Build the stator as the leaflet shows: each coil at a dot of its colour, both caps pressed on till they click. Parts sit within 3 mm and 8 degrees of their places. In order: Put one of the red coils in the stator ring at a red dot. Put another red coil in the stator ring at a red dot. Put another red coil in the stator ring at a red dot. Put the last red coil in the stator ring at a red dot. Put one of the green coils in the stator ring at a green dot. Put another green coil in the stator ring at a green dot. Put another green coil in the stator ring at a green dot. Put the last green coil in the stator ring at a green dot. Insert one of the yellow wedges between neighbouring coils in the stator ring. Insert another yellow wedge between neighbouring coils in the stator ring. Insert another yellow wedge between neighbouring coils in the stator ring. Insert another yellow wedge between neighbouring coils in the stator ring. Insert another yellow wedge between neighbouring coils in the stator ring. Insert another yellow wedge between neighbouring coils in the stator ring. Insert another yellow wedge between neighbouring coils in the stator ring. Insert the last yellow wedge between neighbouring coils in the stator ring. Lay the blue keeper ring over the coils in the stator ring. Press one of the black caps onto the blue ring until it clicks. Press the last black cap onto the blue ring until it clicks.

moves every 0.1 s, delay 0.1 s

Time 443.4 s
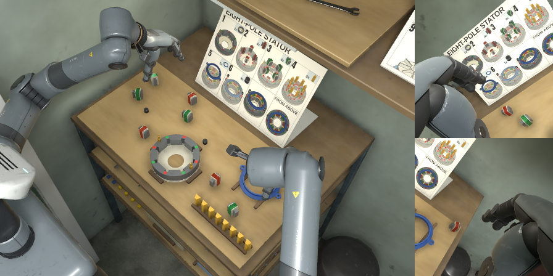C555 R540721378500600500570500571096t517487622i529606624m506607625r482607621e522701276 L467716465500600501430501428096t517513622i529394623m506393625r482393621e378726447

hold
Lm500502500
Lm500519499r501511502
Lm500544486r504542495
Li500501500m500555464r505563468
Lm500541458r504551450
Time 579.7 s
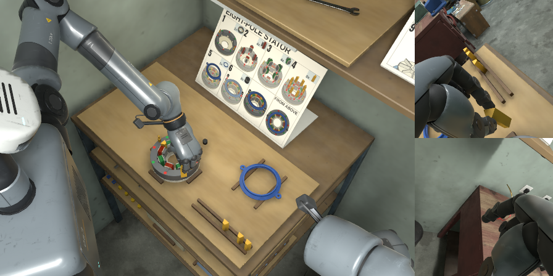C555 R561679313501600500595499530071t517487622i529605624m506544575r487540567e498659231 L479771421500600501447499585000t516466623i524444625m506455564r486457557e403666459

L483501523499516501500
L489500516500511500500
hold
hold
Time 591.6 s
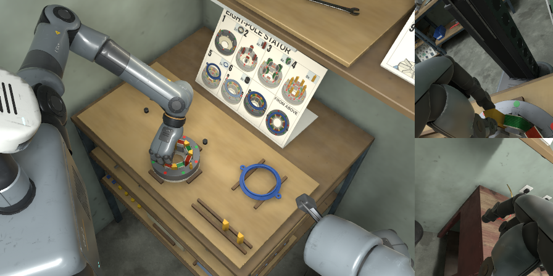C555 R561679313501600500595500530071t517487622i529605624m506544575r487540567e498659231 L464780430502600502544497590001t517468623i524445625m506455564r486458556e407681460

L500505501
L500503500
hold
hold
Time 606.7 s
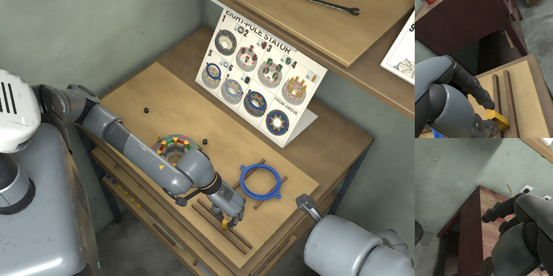C555 R561679313501600500595499530071t517487622i529605624m506544575r487540567e498659231 L511785383500600500409500542004t516470624i524442625m506456574r487460566e412725437

L500498500t502488497m500500497
L500494500501501500500t502488497i499512496m500500497r500500497
L498484503500503500500i499512495m500500497r500500497
L495476509500508500500t502488497i499513495m500500497r500500497
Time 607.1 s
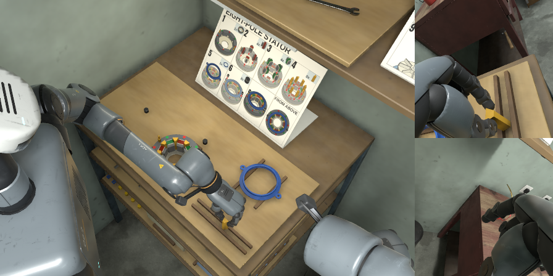C555 R561679313501600500595500530071t517487622i529605624m506544575r487540567e498659231 L511783383500600500410500543003t516469623i524443625m506456571r487460563e412725437

L487476521500519500500t503487497i499513495m500500497r500500497
L480481532500531500500m500500497r500500497
L477485539500536500500m500500497
L478488539499535501500m500500497r500499498
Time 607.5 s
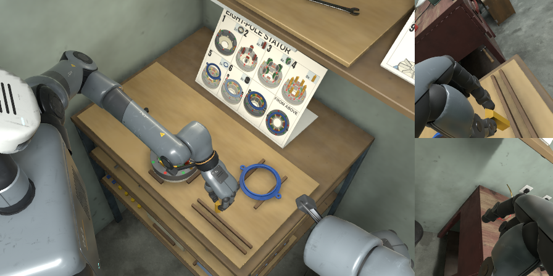C555 R561679313501600500595499530071t517487622i529605624m506544575r487540567e498659231 L503774395500600501434499575002t515468623i524443625m506456566r487460559e413701454

L477487539499536501500e502459515
L475485541499539500500e499474508
L474485542499542500500m500499499r500499499e502484504
L474485544499543501500e504487503
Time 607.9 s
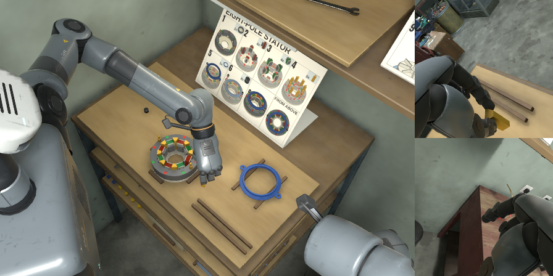C555 R561679313501600500595499530071t517487622i529605624m506544575r487540567e498659231 L494769411501600501478499598002t515468623i524443625m506456564r487459557e412689458

L474489543499541501500
L477496538499537501500
L483506528500527501500
L492518513501513501500
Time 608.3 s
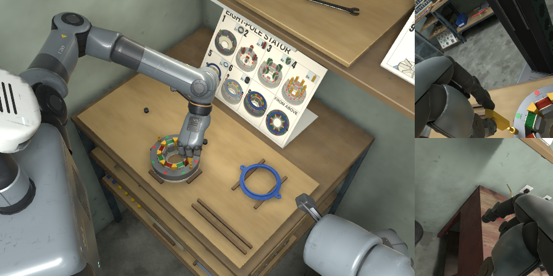C555 R561679313501600500595499530071t517487622i529605624m506544575r487540567e498659231 L483766429501600499538500593002t515468623i524443625m506455564r487458557e414686459

L497519504501504501500
L499510500
L500502500
hold
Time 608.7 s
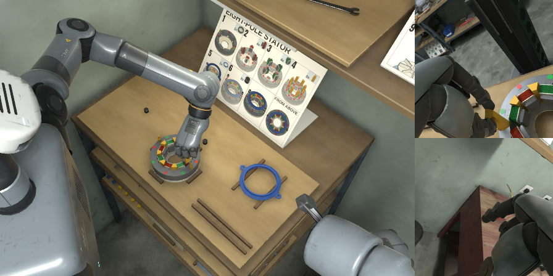C555 R561679313501600500595500530071t517487622i529605624m506544575r487540567e498659231 L482771430500600500541500591002t515468623i524443625m506455564r487458557e416689458

hold
L498503501501498502500
L497507503502496503500
L497508502502496502500
L499507500t505488496r500499500
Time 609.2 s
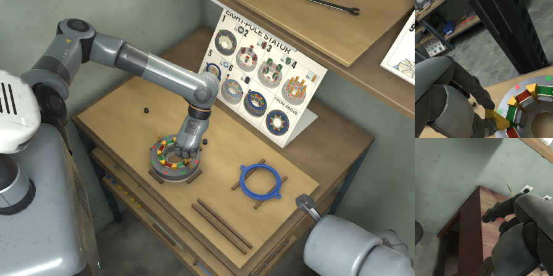C555 R561679313501600500595499530071t517487622i529605624m506544575r487540567e498659231 L481773430497600502537499593002t515468623i524443625m506455564r487458557e416689458

L500506500
L500507500
L500509499
L501510499
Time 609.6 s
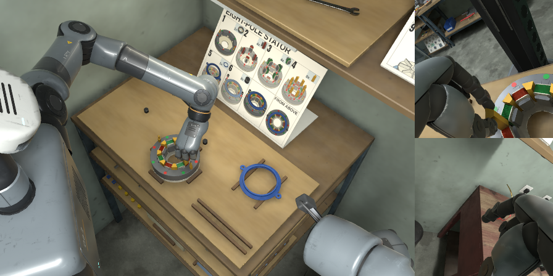C555 R561679313501600500595499530071t517487622i529605624m506544575r487540567e498659231 L481776430497600502537499593003t517468623i524443625m506455564r486457557e416691458

L501511500
L500512500
L500509499
L500506500
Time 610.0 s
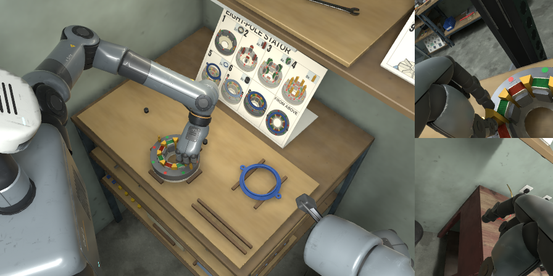C555 R561679313501600500595500530071t517487622i529605624m506544575r487540567e498659231 L482781430497600502537499593003t517468623i524443625m506455564r486457557e417694457

L500504500
L500503500
L500502500
hold
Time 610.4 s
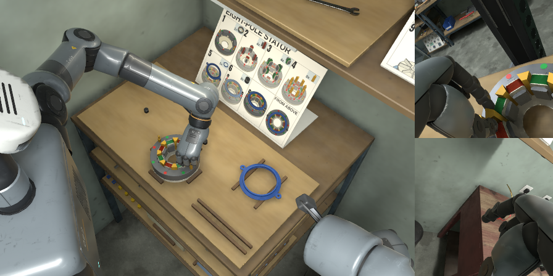C555 R561679313501600500595499530071t517487622i529605624m506544575r487540567e498659231 L482782430497600502537499593003t517468623i524443625m506455564r486457557e418695456

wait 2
L500500500t501494499i499507498
L500501500t500499500i500501500
Lt500501500i500499500
L500498500t500501500i500498500
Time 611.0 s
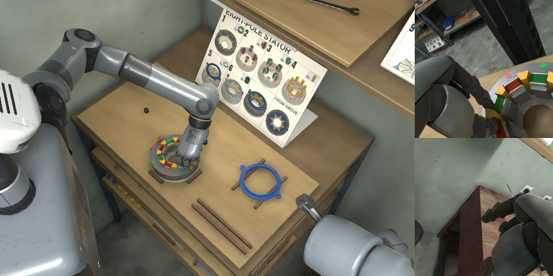C555 R561679313501600500595499530071t517487622i529605624m506544575r487540567e498659231 L482783430497600502537499593004t516470624i524442625m506455564r486457557e418695456

L502488500t500502500
L506476501499500500500t500503500i500498500
L513472502498500499500t501508500i501490500m500501504r500501504
L517475503498500497500t500513500i501485500m500501507r500501505
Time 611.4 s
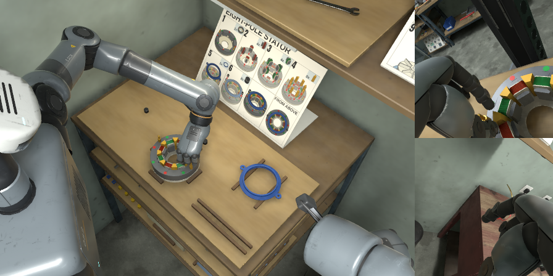C555 R561679313501600500595500530071t517487622i529605624m506544575r487540567e498659231 L483778430497600502537499593007t516472624i525440625m506455564r486457557e417693457

L512486502t501516500i502482500m500501507r500501505
Lt500515500i502484500m500500506r500501505
L501500500t500509500m500500504r500501504
Lm500500503r500501504
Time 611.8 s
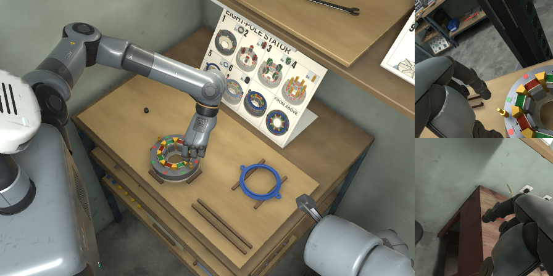C555 R561679313500600500595500530071t517487622i529605624m506544575r487540567e498659231 L488771431500600500537500593036t517490624i527419625m506457572r487459564e419691457

hold
hold
Lt500502500i500496500m500500504
Lt500508501i501489501m500498521
Lt500515500i502484500m500477542
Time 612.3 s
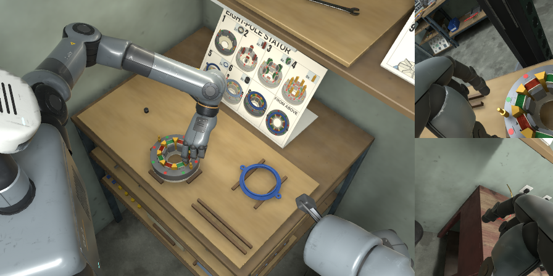C555 R561679313501600500595499530071t517487622i529605624m506544575r487540567e498659231 L488771431500600500537500593042t517493624i527414626m506457577r487460567e419692457

Lt500517498i501486498m500444543
Lt501512497i501489497m500446527
Lm500463508
Lt500503499m500482499
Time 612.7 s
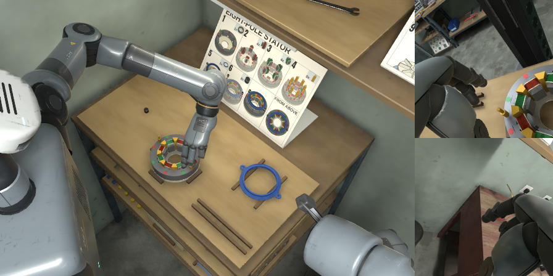C555 R561679313501600500595499530071t517487622i529605624m506544575r487540567e498659231 L488771431500600500537500593093t517511622i529398625m506405625r487460567e419692457

Li500497499m500491499
hold
Lt500497501i500501500m500501500
L504501499500494501500t500487502i499507501m500507500e501499500
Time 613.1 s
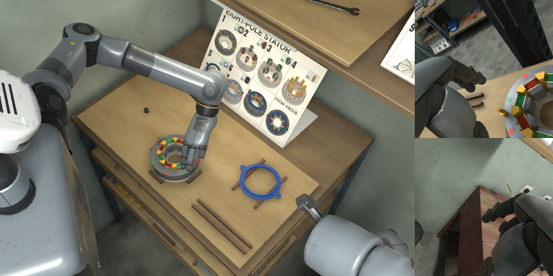C555 R561679313501600500595500530071t517487622i529605624m506544575r487540567e498659231 L488771431500600500537500593096t517513622i529394624m506393625r487460567e419692457

L511502498500484501500t500482502i499512501m500512500e501499500
L518504497500473502500t500485501i499513500m500512500e499501500
L523506496501464503500t500489500i499512500m500512500
L527507496502460503500t500488500i499512500m500512500
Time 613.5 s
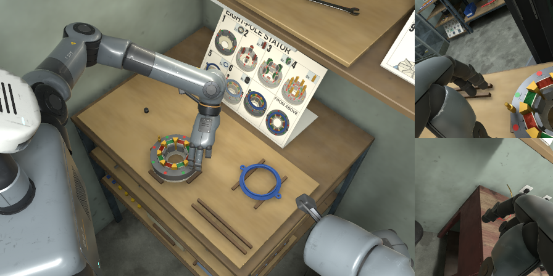C555 R561679313501600500595499530071t517487622i529605624m506544575r487540567e498659231 L492772430498600500514500599075t517497624i528407625m506404624r487460567e419692457

L528507495502458503500t500485500i499513500m500512500
L528508495503457503500t500487500i499512500m500512500
L528508495504457503500i499511500m500512500
L529508495504457503500t500498500i500505500m500507500
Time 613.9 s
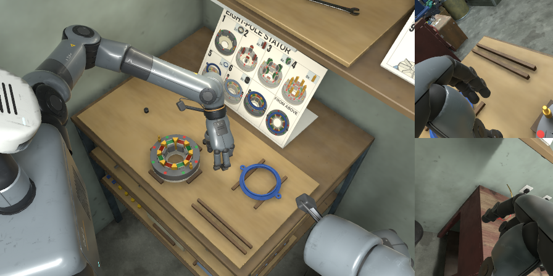C555 R561679313501600500595499530071t517487622i529605624m506544575r487540567e498659231 L506776428491600501447495584041t517480624i526424625m506421625r487460567e418693457

L529507494505457502500t500498500i500503500m500505500e500514495
L529508493505458502500i500502500m500501500e501525490
L527509494505460501500t500494498i500505499m500503499r500500498e505532486
L522514495505467501500t500498500i500501500m500501500r500501500
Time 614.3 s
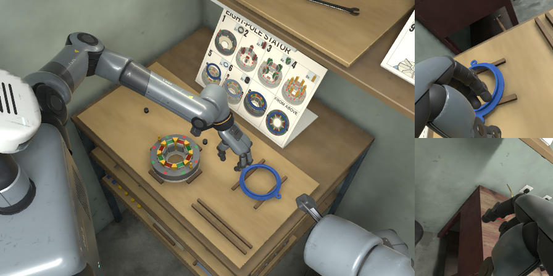C555 R561679313501600500595500531071t517487622i529605624m506544575r487540567e498659231 L516779426486599500410487543033t517478624i526428625m506427625r487460567e419699455

L515520496505477501500t500501500i500499500m500501500r500500501
L509517497503486500500r500500501
L503508499
hold
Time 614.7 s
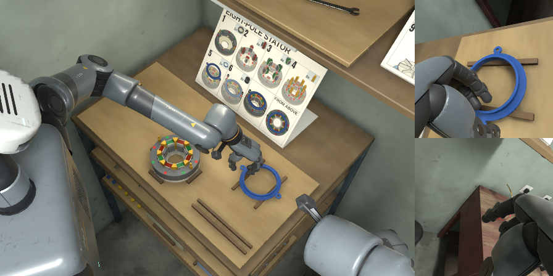C555 R561679313501600500595500530071t517487622i529605624m506544575r487540567e498659231 L524785425484599500401485506031t517477623i526429624m506428624r487460567e423711448

hold
L500501498
L504504489t500495500i500504500m500504500
L507508481501501500500
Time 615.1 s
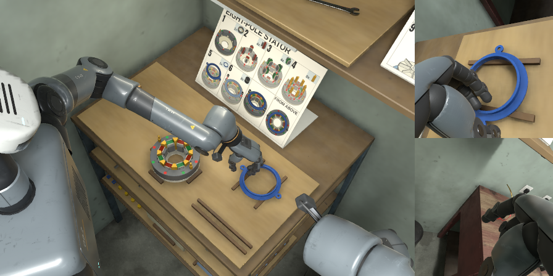C555 R561679313501600500595499530071t517487622i529605624m506544575r487540567e498659231 L524786425485599500401485505032t517477623i526429625m506428624r487460567e423711448

L505512485t500495500i500504500m500505500
L501513494t500496500i500505500m500505500
L499511500t500497500m500505500
L499507501t500496500i500505500m500505500
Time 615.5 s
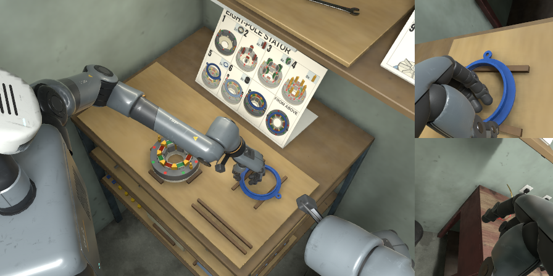C555 R561679313500600500595500530071t517487622i529605624m506544575r487540567e498659231 L526791419485599501401485506019t517471624i525435625m506435624r487460567e425716444

L500503500t500496500i500505500m500505500
Lt500496500i500505500m500505500
Lt500496500i500505500m500505500
Lt500496500i500505500m500505500
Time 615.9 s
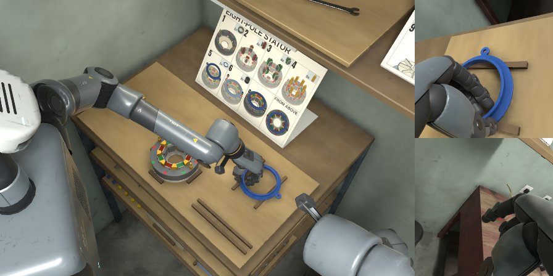C555 R561679313501600500595499530071t517487622i529605624m506544575r487540567e498659231 L526793419485599501401485506010t517467624i525440625m506440624r487460567e425716444

Lt500496500i500505500m500505500
Lt500495500i499505500m500500499
Lt500497499i500502499m500502499
Lt501490496i500505497m500506497r500500498
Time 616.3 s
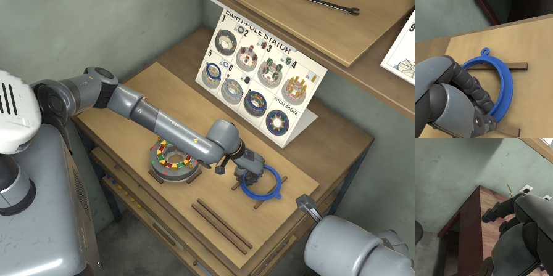C555 R561679313501600500595500530071t517487622i529605624m506544575r487540567e498659231 L526792419485599501401485506004t517464624i524444625m506443625r487460567e426716444

L499498500t501487495i500506497m500506497r500500497
L499495500499502500500t501490497i500505498m500505498r500500497
L497488502498508499500t501489496i500506498r500500497
L493482504498516498500m500505498r500500497
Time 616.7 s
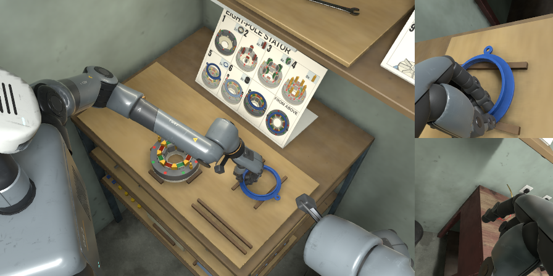C555 R561679313501600500595500530071t517487622i529605624m506544575r487540567e498659231 L525792419485599501401485507001t517463623i524445624m506445624r487460564e425715444

L487482507497527498500t502488496m500506497r500500497
L483485509495535497500t502487495i499507497r500500497
L482487510494539497500t502485494i499508497m500508496r500500497
L482489510495540497500t502484494
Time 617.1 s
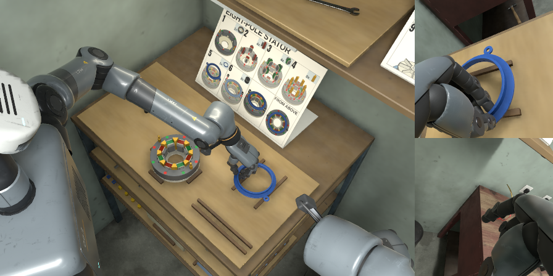C555 R561679313501600500595499530071t517487622i529605624m506544575r487540567e498659231 L520785422489599502411489544001t517462623i524445624m506445624r487460560e423704452

L482489510496542496500r500499498
L481489509496543496500
L480488509496544496500
L480489509497544496500r500499499
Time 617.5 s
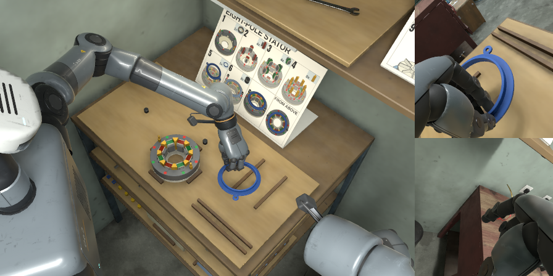C555 R561679313501600500595500530071t517487622i529605624m506544575r487540567e498659231 L512780426495600502452496588000t517462623i524445624m506445624r487459558e425697455

L480490510498543497500
L480491510499543497500
L481493510500544497500e512496498
L480496509501544497500e511494499
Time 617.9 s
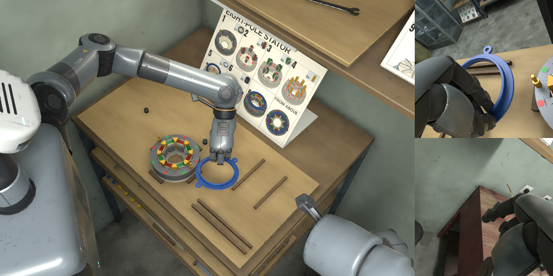C555 R561679313501600500595499530071t517487622i529605624m506544575r487540567e498659231 L504776431502600500515500599000t517462623i524445624m506445624r487458557e428697454

L480498509502543496500e507493501
L479499510503543496500
L479499511503543497500
L480499510504543497500
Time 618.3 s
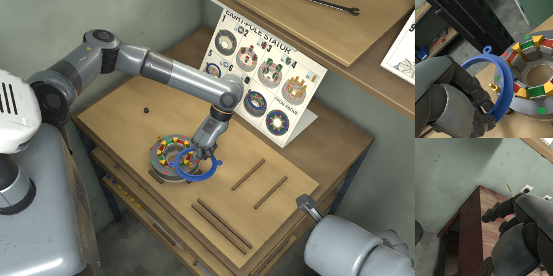C555 R561679313500600500595500530071t517487622i529605624m506544575r487540567e498659231 L494775435509600500577493563000t517462623i524445624m506445624r487458557e430693455

L481500509504540496500
L483500508504536497500
L486499507504529497500
L490499505503522498500
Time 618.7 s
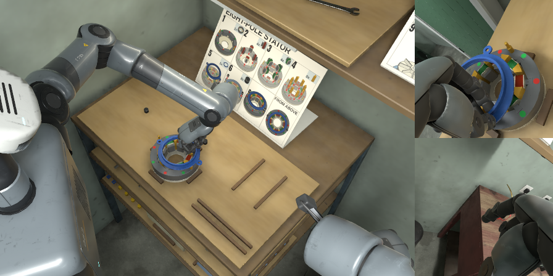C555 R561679313500600500595500530071t517487622i529605624m506544575r487540567e498659231 L487775439513599499599487510000t517462623i524445624m506445624r487458557e426690457

L494500503502513499500
Lt503487495r500499500
Lt503488496i499506498m500506497
L500500500t502490497
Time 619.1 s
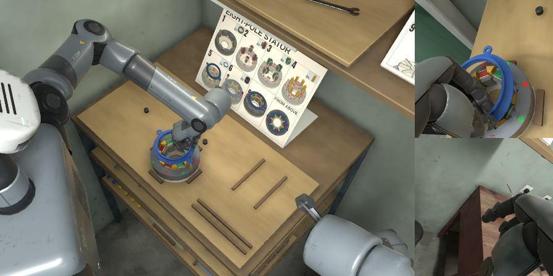C555 R561679313501600500595499530071t517487622i529605624m506544575r487540567e498659231 L485775441515599499599485494001t517462623i524445624m506446624r486457557e424689457

Lm500505498
L500501500500498500500
L500502500500496500500
L500503499
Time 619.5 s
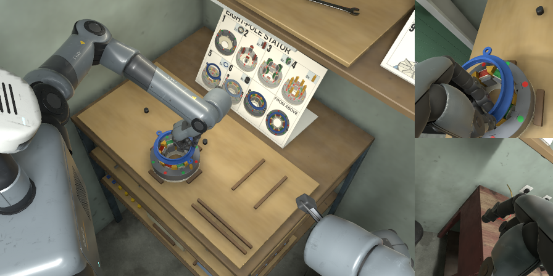C555 R561679313501600500595499530071t517487622i529605624m506544575r487540567e498659231 L485775441515599499599485496001t517463623i524445624m506446624r486457557e425690457

L500504499500499500500
L500503500
L500501500
hold
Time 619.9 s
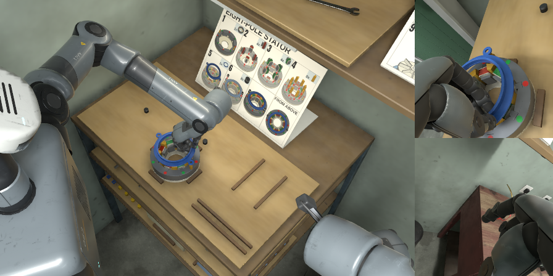C555 R561679313501600500595499530071t517487622i529605624m506544575r487540567e498659231 L485776440515599500599485498001t517463623i524445624m506446624r486457557e425690457

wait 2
L500501500
L500502500
L499503500499501501500
L499503500
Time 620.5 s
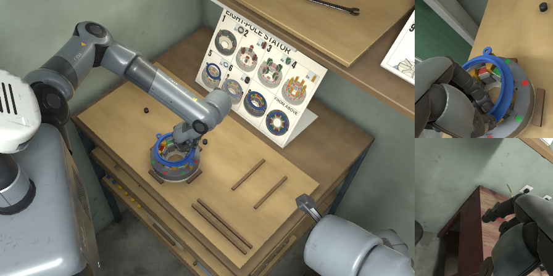C555 R561679313501600500595499530071t517487622i529605624m506544575r487540567e498659231 L485777440514599499599486498001t517463623i524445624m506446624r486457557e425691457

L500504500500500500500
L500506500
L500506500
L500505500
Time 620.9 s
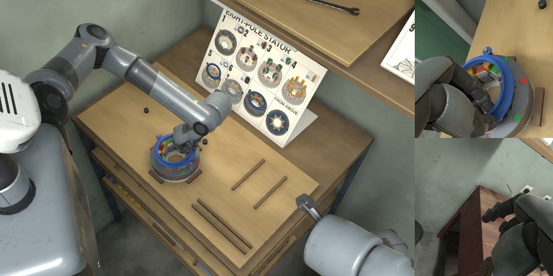C555 R561679313501600500595499530071t517487622i529605624m506544575r487540567e498659231 L485779440514599499599486498001t517463623i524445624m506446624r486457557e425692456

L500504500
hold
hold
hold
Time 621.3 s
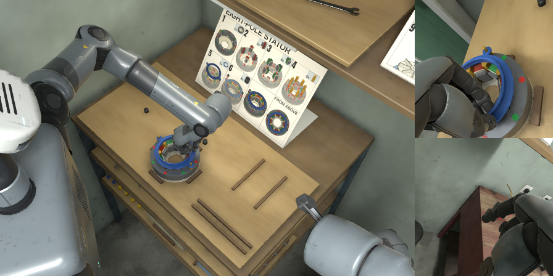C555 R561679313501600500595499530071t517487622i529605624m506544575r487540567e498659231 L485781440514599499599486498001t517463623i524445624m506446624r486457557e426693456

L500500500t501494498i500503499m500503498
L500501500t500499500i500501500m500501500
Lt500501500i500499500m500499500
Lt500502500i500498500m500498500
Lt500502500i500497500m500497500
Lt500503500i500497500m500497500
Lt500510500i501491500m500491500r500501504
Lt500517500i501486500m500486500r500501505
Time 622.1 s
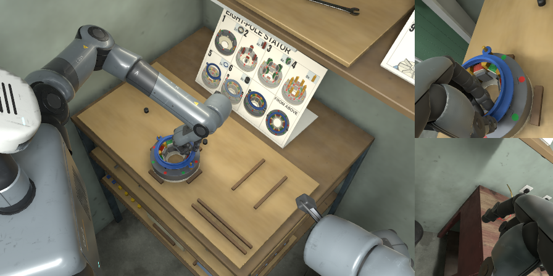C555 R561679313501600500595500530071t517487622i529605624m506544575r487540567e498659231 L485781440514599499599486498011t517468623i525440625m506441624r486457558e426693456

Lt500516500i501487500m500487500r500501505
Lt500507500r500501505
Lt500501500r500501504
L500499500i500498500m500498500r500501504
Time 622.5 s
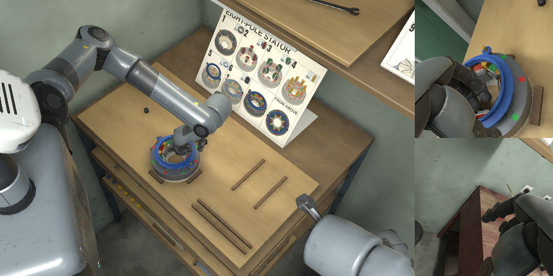C555 R561679313501600500595499530071t517487622i529605624m506544575r487540567e498659231 L485781440514599499599486498037t517482623i526428625m506428624r487459564e426693456

L500495500t500501500i500498500m500497500
L499490500t500501500i500498500
L498480502500498500500
L495472508499495501500
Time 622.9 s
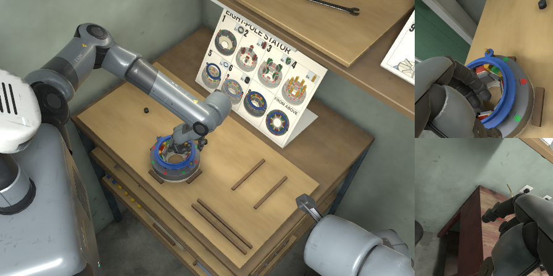C555 R561679313501600500595500530071t517487622i529605624m506544575r487540567e498659231 L484778440514599499599486498040t517482623i526425625m506425624r487460567e425692456

L485481525498485502500
L473496542497474504500
L467506552497468505500
L466512554497467505500e483490502
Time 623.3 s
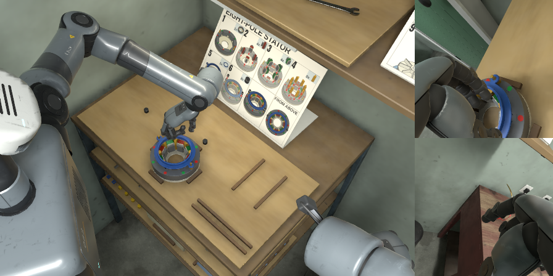C555 R561679313500600500595499530071t517487622i529605624m506544575r487540567e498659231 L476772453511599500596490526040t517482623i526425625m506425624r487460567e418684459

L465518553497467505500e491497501
L467521550498468504500
L469522547500470504500
L471522544500472504500
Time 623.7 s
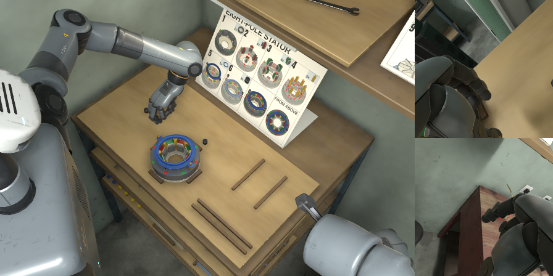C555 R561679313501600500595499531071t517487622i529605624m506544575r487540567e498659231 L461780476504600499572497570040t517482623i526425625m506425624r487460567e413683459

L476518537500477503500
L481514529501482502500
L489508516501490502500
L496502505
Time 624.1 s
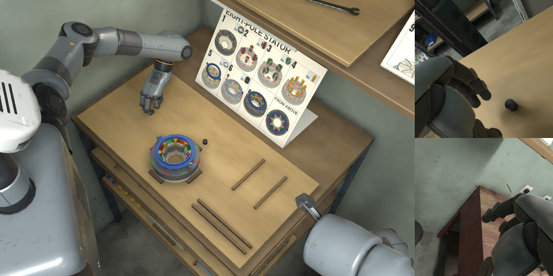C555 R561679314501600500595499531071t517487622i529605624m506544575r487540567e498659231 L451788491500600499546501589040t517482623i526425625m506425624r487460567e417692457

L500499500501500500500
hold
L498500500t500497500i500503500m500502500
L488504501t500495500i500505500m500504500
